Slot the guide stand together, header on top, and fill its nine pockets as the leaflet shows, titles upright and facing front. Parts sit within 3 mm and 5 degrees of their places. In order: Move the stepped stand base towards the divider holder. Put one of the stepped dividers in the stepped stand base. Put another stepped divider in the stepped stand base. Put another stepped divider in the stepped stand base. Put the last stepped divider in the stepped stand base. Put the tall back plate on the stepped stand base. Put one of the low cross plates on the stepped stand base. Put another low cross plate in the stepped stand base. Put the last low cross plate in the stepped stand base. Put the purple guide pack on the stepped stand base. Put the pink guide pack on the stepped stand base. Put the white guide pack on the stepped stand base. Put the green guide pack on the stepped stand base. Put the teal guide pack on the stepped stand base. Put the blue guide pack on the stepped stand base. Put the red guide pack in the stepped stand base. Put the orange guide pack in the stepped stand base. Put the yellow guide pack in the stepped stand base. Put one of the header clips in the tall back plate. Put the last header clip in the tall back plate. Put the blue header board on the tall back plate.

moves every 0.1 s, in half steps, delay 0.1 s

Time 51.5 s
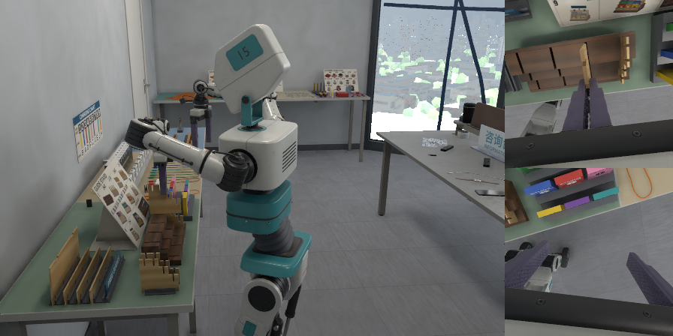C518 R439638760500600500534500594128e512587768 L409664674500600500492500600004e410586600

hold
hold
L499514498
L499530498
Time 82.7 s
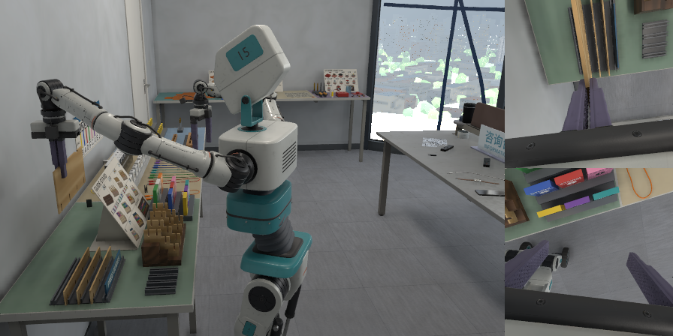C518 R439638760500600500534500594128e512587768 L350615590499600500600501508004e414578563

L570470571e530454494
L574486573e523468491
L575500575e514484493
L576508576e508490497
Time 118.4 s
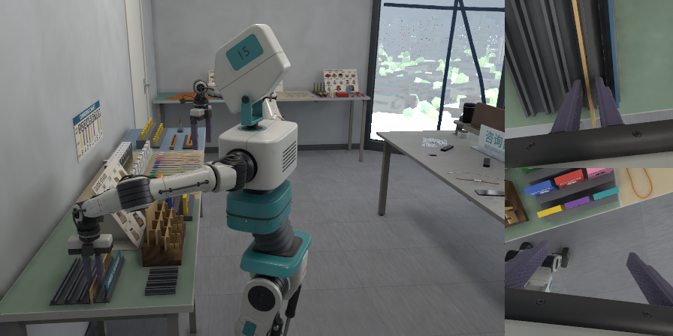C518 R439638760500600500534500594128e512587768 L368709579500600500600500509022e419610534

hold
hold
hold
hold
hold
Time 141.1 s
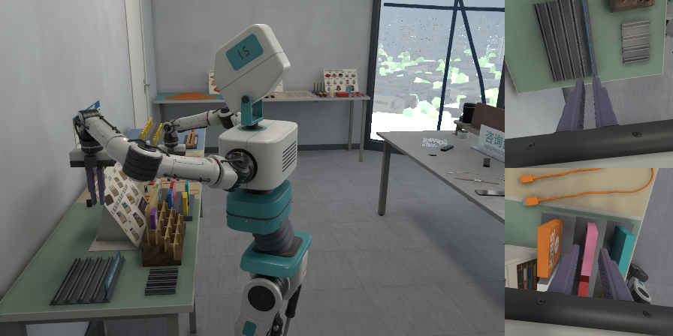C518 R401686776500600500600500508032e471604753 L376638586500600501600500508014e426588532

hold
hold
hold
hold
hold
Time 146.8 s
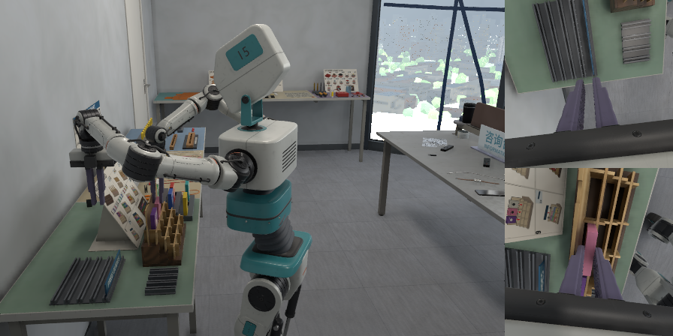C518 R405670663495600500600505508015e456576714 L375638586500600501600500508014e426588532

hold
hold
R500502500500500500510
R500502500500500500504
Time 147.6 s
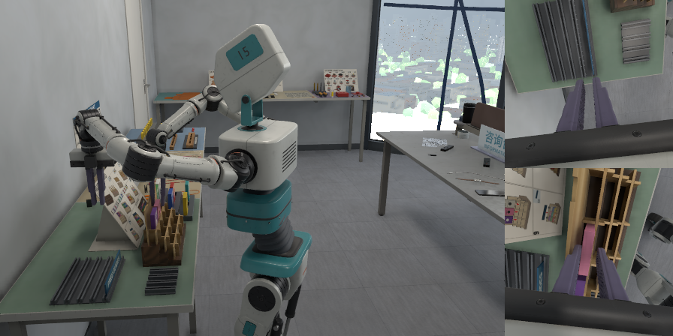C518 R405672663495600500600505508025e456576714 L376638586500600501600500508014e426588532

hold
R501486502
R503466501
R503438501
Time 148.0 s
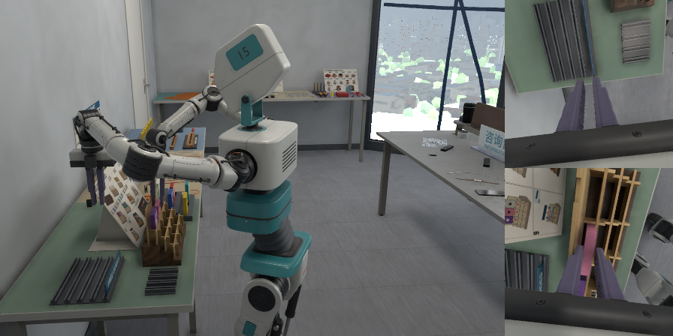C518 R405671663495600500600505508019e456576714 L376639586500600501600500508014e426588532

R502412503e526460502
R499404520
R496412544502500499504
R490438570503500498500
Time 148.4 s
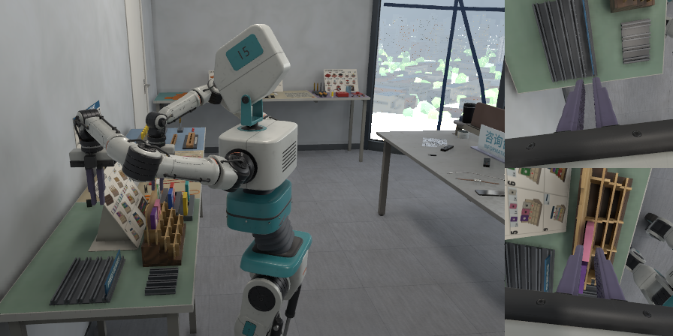C518 R405653665495600500600505508019e461568716 L376638586500600501600500508014e426588532

R483468592506500498505
R481492603506500498500
R479510604506500498500e510510536
R479522604506500498500
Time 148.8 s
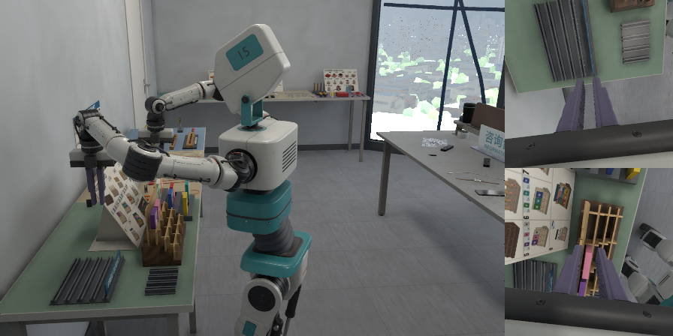C518 R402644683496600503600504508024e466568725 L376638586500600501600500508014e426588532

R480528601507500500504
R480532601507500500500
R480534598506500498500
R480536598506500498500
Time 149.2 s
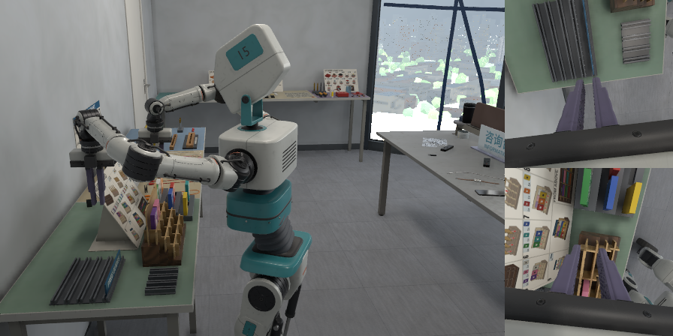C518 R397650706496600508600503509028e467572733 L376638586500600501600500508014e426588532

R480536598507500500503
R478534600507500500500
R477534598507500500500
R479536597507502500500
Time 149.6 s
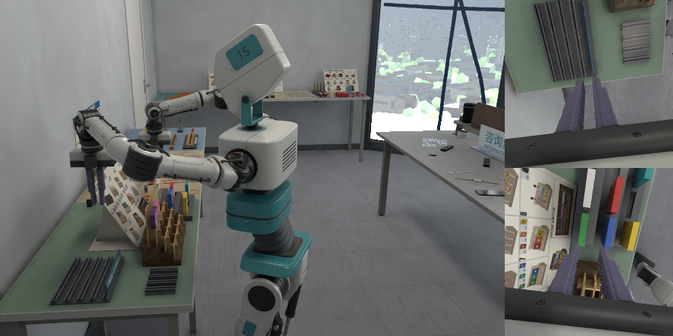C518 R392658728498599512600501509031e466580738 L376638586500600501600500508014e426588532

R479538597507502500503
R483540582
R487540560504500499500
R490532536
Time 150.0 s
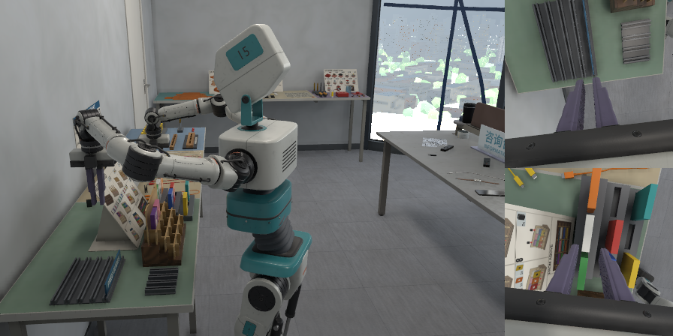C518 R388667748499599516600500508034e463589740 L376638586500600501600500508014e426588532

R495524513
R499514503
hold
hold
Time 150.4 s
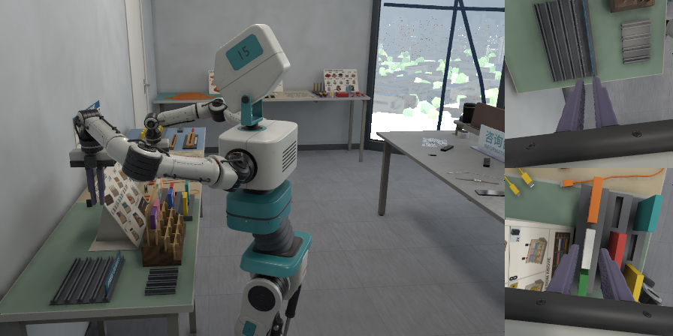C518 R387672753499599517600500508034e462593740 L376638586500600501600500508014e426588532

R500502500
R500514500501498502500
R497526499
R497532499
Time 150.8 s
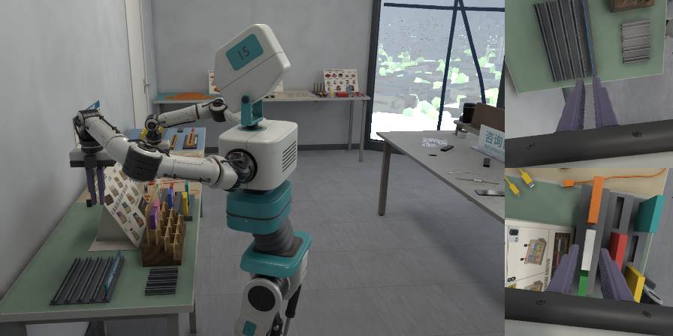C518 R387674753498598518600500509034e462593741 L376638586500600501600500508014e426588532

R499532498
R500522500
R500514500e501514504
R500506500e502512506
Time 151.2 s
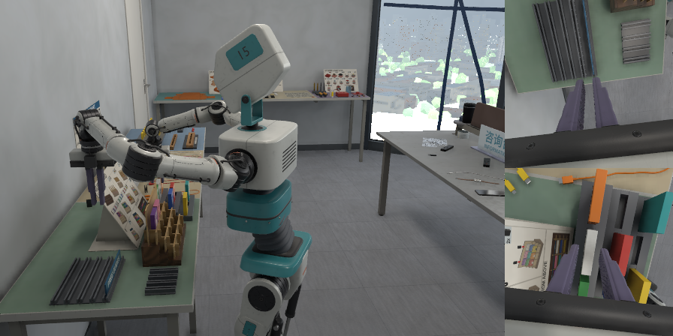C518 R387680753498598518600500509034e461596741 L376638586500600501600500508014e426588532

hold
hold
R500500500500500500466
hold
hold
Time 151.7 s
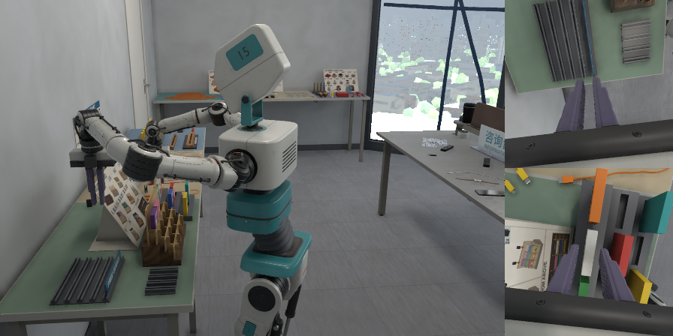C518 R387680753498598518600501509034e461598742 L376638586500600501600500508014e426588532

hold
hold
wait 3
R500478500
R500452500
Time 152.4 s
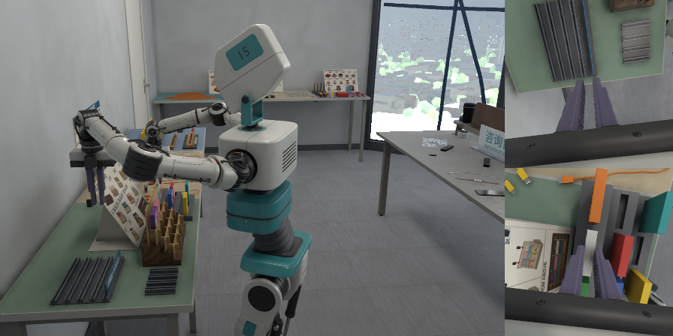C518 R387681753498598518600501509015e461598742 L376638586500600501600500508014e426588532

R500422500
R502404499
R501394497
R501392494
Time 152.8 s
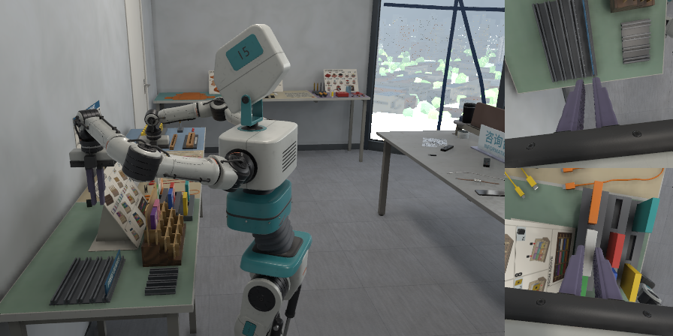C518 R387665753498598517600501509015e463591741 L376638586500600501600500508014e426588532

R502392489
R505396482
R505398472
R508400463
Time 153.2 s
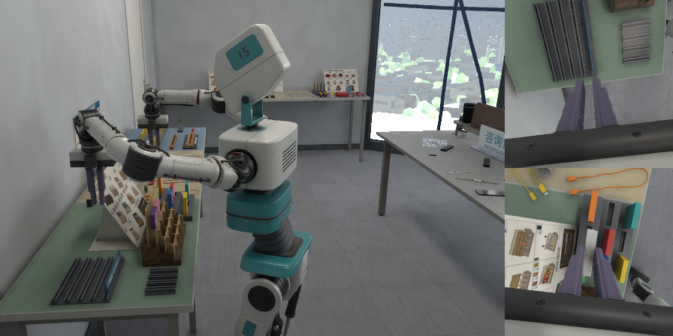C518 R387642750498598517600501509015e464582737 L376638586500600501600500508014e426588532

R512408450e505452465
R516418438e510452464
R517434423500500500500e515460473
R519452412
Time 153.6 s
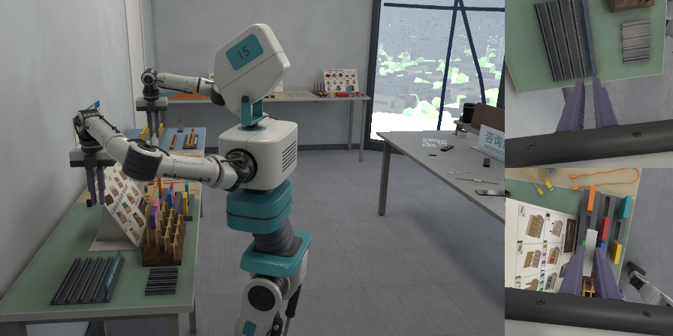C518 R390621740498598518600501509015e465572729 L376638586500600501600500508014e426588532

R521470403499500503500
R524484397
R525494395
R524506397498502501500
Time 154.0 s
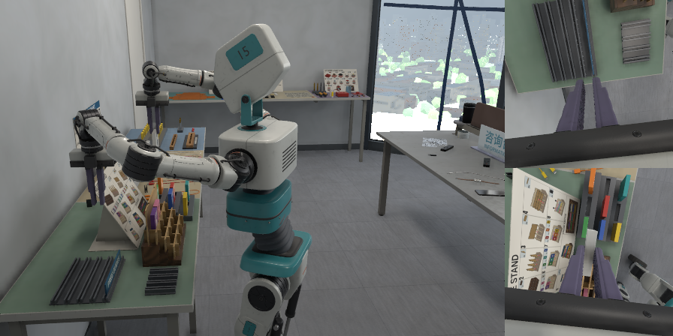C518 R395614719496598518600503509015e468565726 L376638586500600501600500508014e426588532

R523524402
R522540408e500490478
R518562420
R514580435498500501500
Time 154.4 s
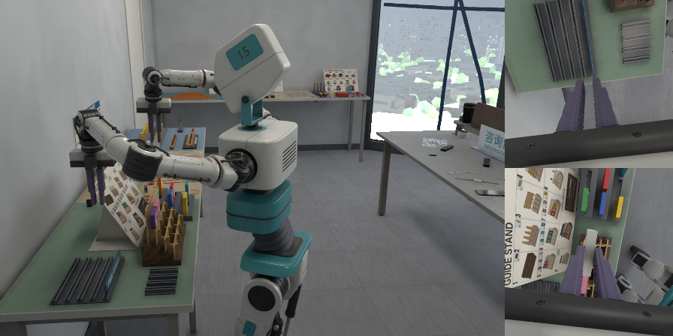C518 R400618697495598518600503508015e469562721 L376639586500600501600500508014e426588532

R511592452
R507596468
R505596479
R502588489e483524504
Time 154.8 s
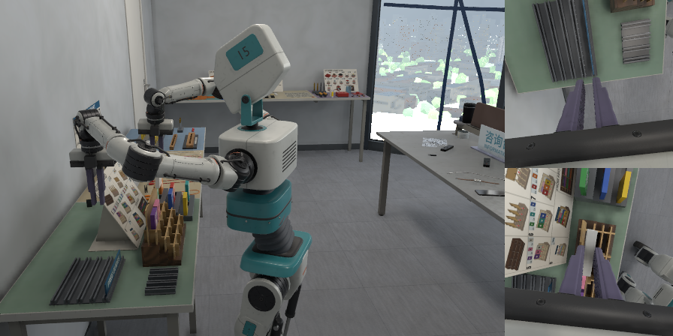C518 R403638686495598518600504508015e465566720 L376638586500600501600500508014e426588532

R502568496
R502546499
R500526500
R500514500
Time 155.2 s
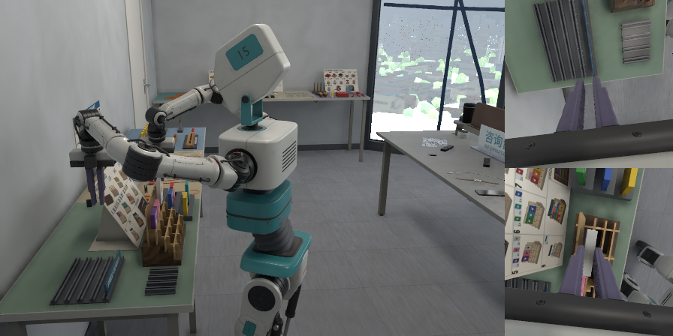C518 R403654684495598518600504508015e462570721 L376638586500600501600500508014e426588532

hold
R500500500
hold
hold
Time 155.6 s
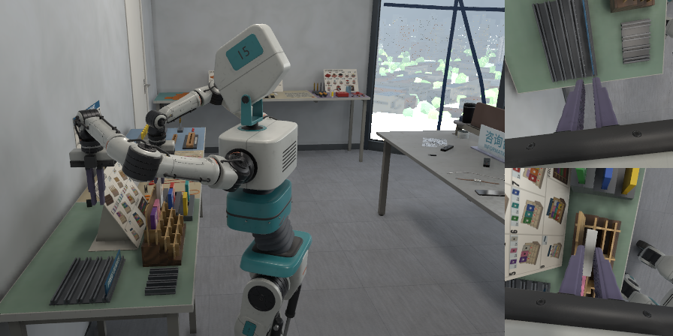C518 R403656684495598517600504508015e461571721 L376638586500600501600500508014e426588532

R498508501500498500500
R498518501
R500524500
R502528499499502498500
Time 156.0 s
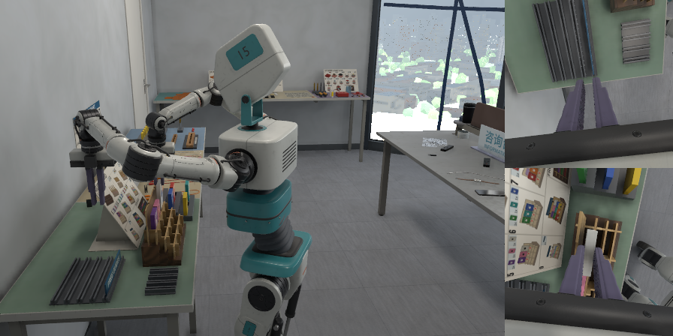C518 R403658684495598517600504509015e461572721 L376638586500600501600500508014e426588532

R502536499500500500500
R500540500
R500540500
R498534501499500498500
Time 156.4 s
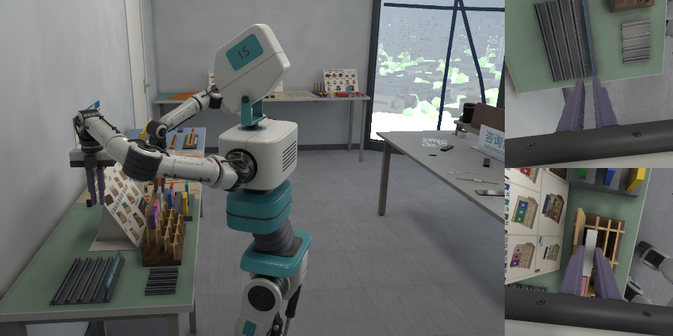C518 R403666684494598517600504508015e459575722 L376638586500600501600500508014e426588532

R500524500
R502514499500500500500
hold
hold
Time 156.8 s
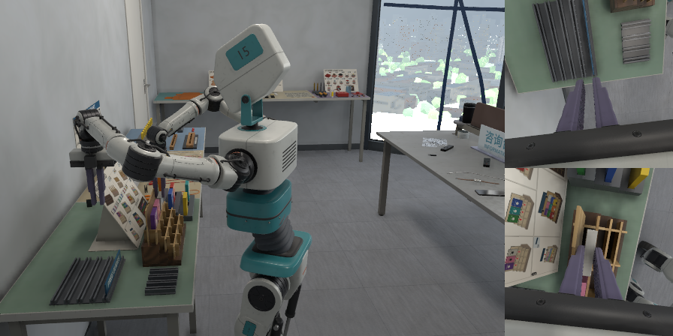C518 R403671684494598517600504508015e457578722 L376638586500600501600500508014e426588532

hold
R500502500500500500510
R500502500500500500504
hold
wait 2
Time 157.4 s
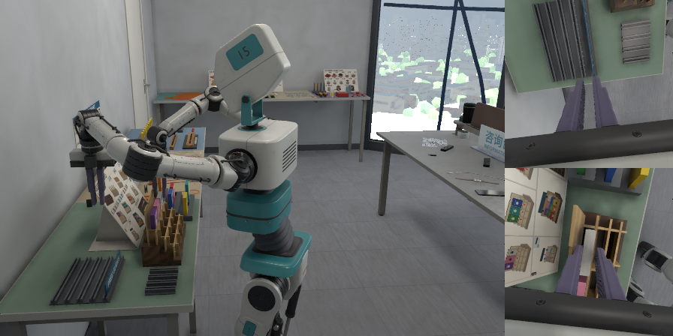C518 R403671684494598517600504508019e457578721 L376638586500600501600500508014e426588532

hold
R500490500
R501470502e509480496
R501444502
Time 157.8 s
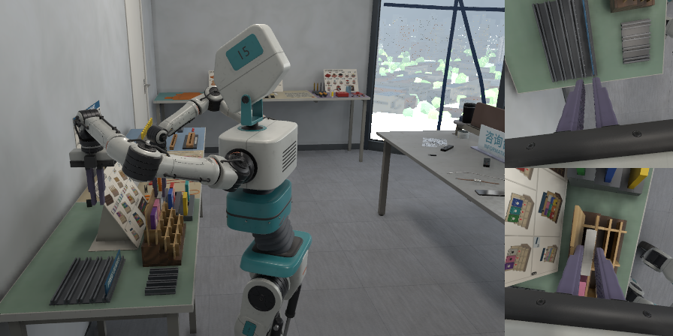C518 R403669684494598517600504508019e457578722 L376639586500600501600500508014e426588532

R504418502
R500412517499500498503
R491422540496500498500
R484450565493500497506
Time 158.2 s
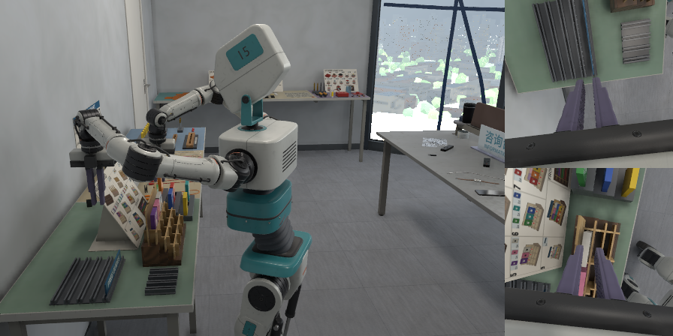C518 R403654686494598517600504509019e462571723 L376638586500600501600500508014e426588532

R476488582491500497500
R472518590491500497503
R472534590491500497500
R472542587492500498500e501536533
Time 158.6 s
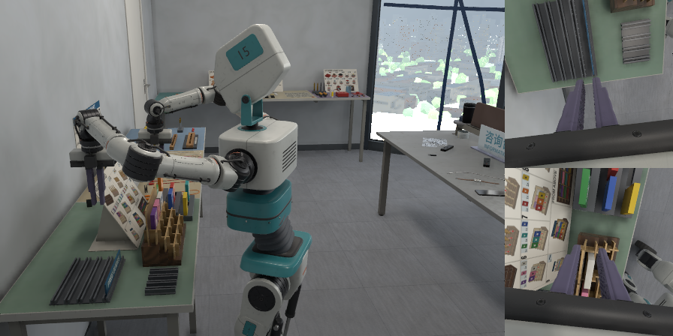C518 R397651705497600509600502508028e465574733 L376638586500600501600500508014e426588532

R474546586493500497500
R473548581493500497505
R474556579492500498500
R479556565
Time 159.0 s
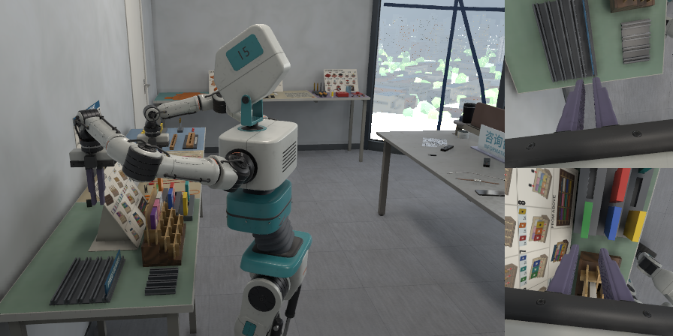C518 R391661723500600502600500508033e464584739 L376638586500600501600500508014e426588532

R488552542497500499500
R492540520
R495528506
R498514501
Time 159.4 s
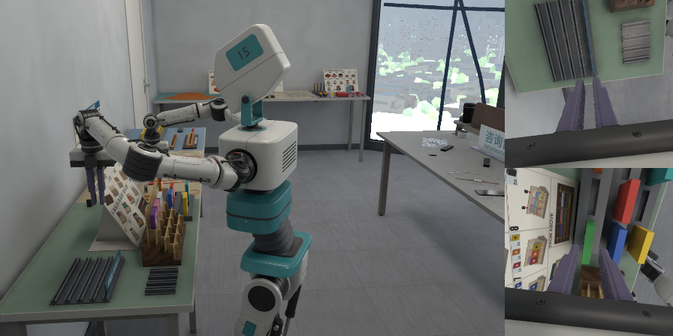C518 R389672731501600500600499508033e462593741 L376638586500600501600500508014e426588532

R500506500
hold
hold
hold
R500512500
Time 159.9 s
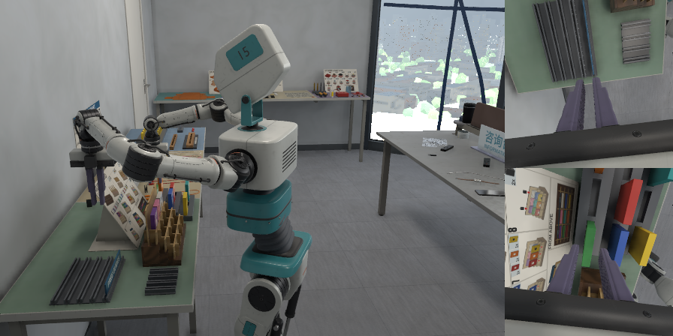C518 R389673731500600500600500508033e462593741 L376638586500600501600500508014e426588532

R499526498
R499534498
R497532499
R500524500
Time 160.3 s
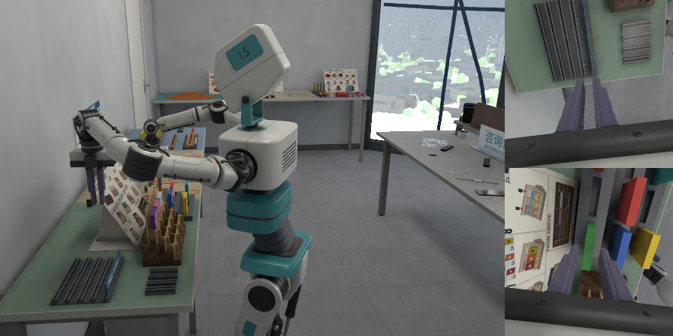C518 R388678731500600500600500508033e461596741 L376638586500600501600500508014e426588532

R500514500
hold
hold
R500500500498500501467
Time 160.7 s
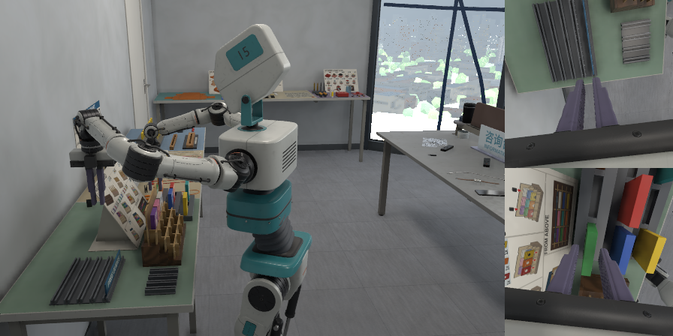C518 R388681731500600500600500508033e461598741 L376638586500600501600500508014e426588532

hold
R500500500500500500500
hold
hold
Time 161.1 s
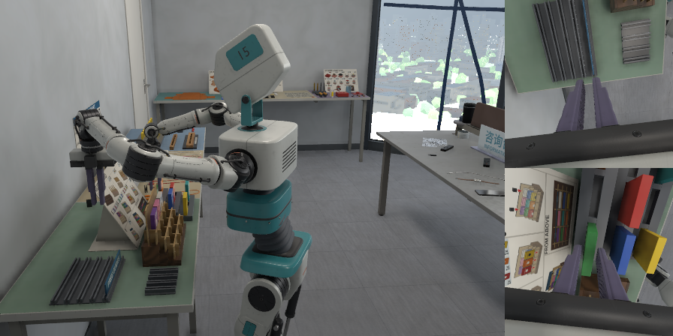C518 R388681731500600500600500508015e461598741 L376638586500600501600500508014e426588532

hold
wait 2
R500478500
R500454500
R500424500e508458494
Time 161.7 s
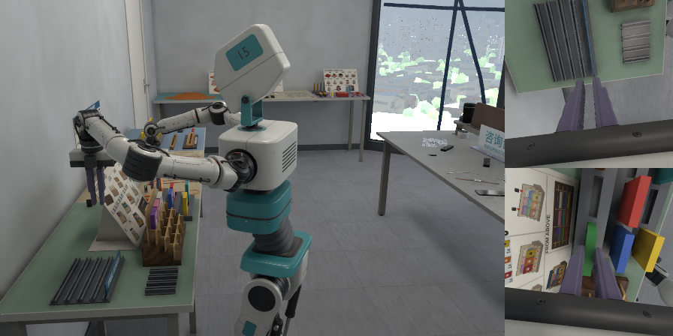C518 R388680731500600500600500508015e461597741 L375639586500600501600500508014e426588532

R502404499
R501394494
R504396488
R505398479
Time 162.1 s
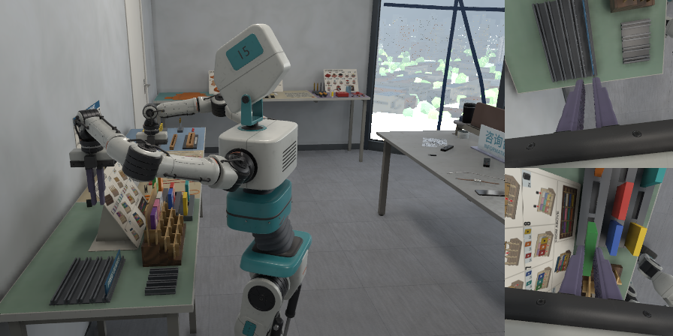C518 R389657731500600500600500508015e463588740 L376639586500600501600500508014e426588532

R509400470
R513408455
R516416438
R520430426e507456468
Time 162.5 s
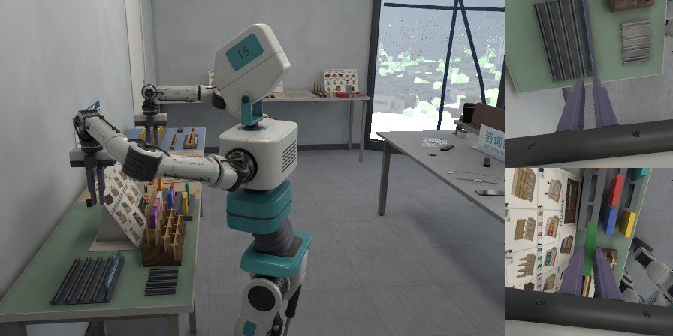C518 R391636722500600500600500508015e465578735 L376638586500600501600500508014e426588532

R522442415
R524456408
R525470403
R526482400
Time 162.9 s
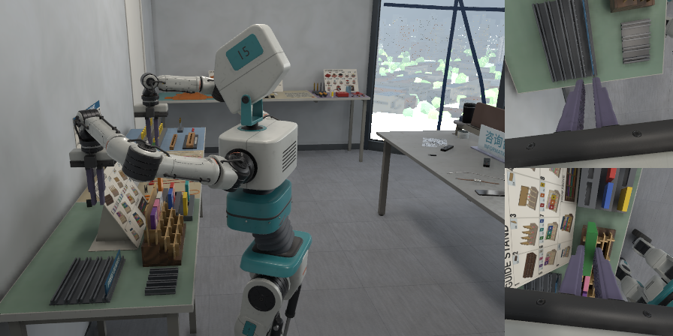C518 R396624703500600500600500508015e466569729 L376638586500600501600500508014e426588532

R526488400
R527494397
R527498397e497480456
R528504399e496482455
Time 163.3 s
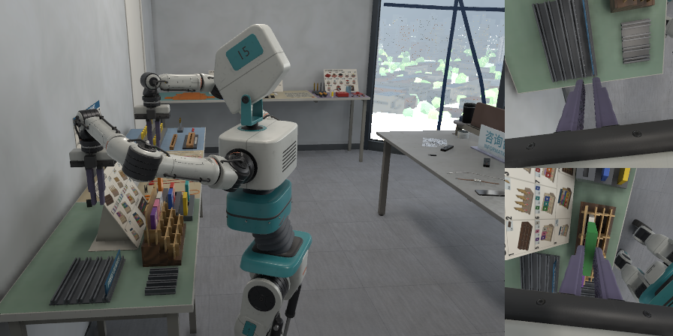C518 R402622681500600500600500508015e466565721 L376638586500600501600500508014e426588532

R526512400e493488454
R525528403
R524542408
R520560419
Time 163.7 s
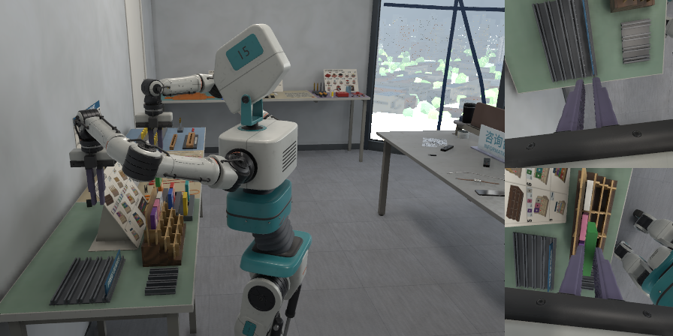C518 R408627659500600500600500508015e464562711 L376638586500600501600500508014e426588532

R516574431
R514586447
R510594462e480524482
R506594477e481526486
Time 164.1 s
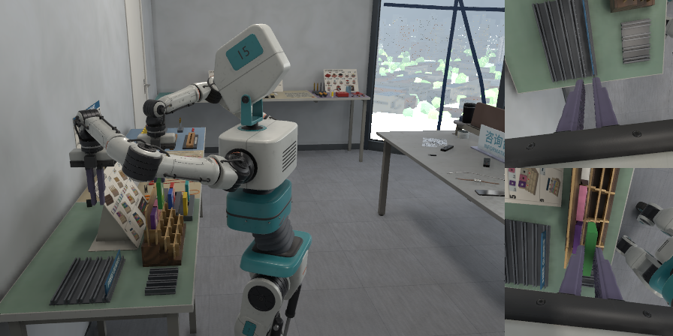C518 R412644645500600500600500508015e460566703 L376639586500600501600500508014e426588532

R504586488
R501564494
R501544497
R500526500
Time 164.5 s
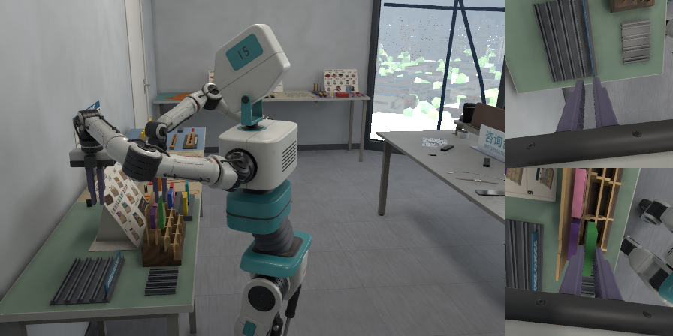C518 R413661642500600500600500508015e456572701 L375639586500600501600500508014e426588532

R500514500
hold
hold
hold
R501506502
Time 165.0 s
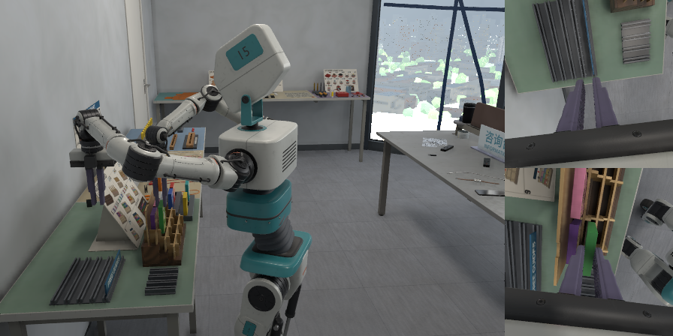C518 R413664642500600500600500508015e455574701 L376638586500600501600500508014e426588532

R498514501500502500500
R498522501
R501528502499500498500
R503536501500500500500
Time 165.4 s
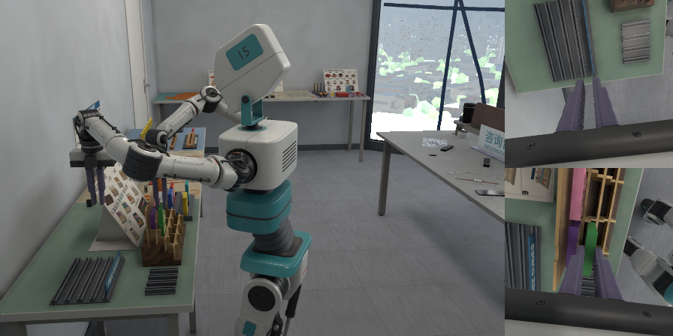C518 R413668642500600500600500508015e454575701 L376638586500600501600500508014e426588532

R503540501
R503538498
R502532499
R500524500
